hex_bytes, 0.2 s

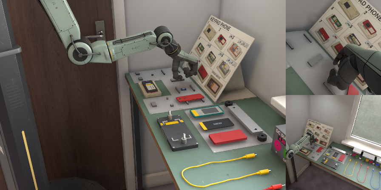R 166 631 1396, 0 100 -1, 88 0 48, 8, tips 22 37 128, 24 75 131, 8 52 88, -14 48 79. Camera 667, -2 45 89, 100 4 0

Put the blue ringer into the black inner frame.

7D37F67FE803800628EE4800800800800800800800800800800800800
